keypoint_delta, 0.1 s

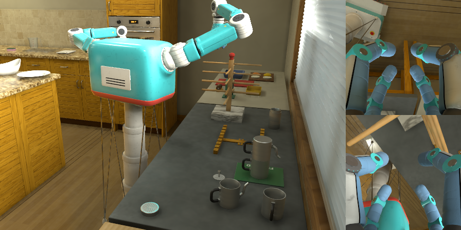R 251 234 1842, 0 100 0, -4 0 -100, 50, tips 0 -32 123, 31 0 123, 0 32 123, -32 0 123. L -331 393 2163, 0 100 1, -55 0 84, 29, tips 0 21 123, 21 0 123, 0 -21 123, -21 0 124. Base. Camera 664, 0 33 94, 100 0 0

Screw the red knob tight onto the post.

R494500498500500505499500496t500500500i500500500m500500500r500500500 L500500500503500496498500504t500500500i500500500m500500500r500500500 B500500500
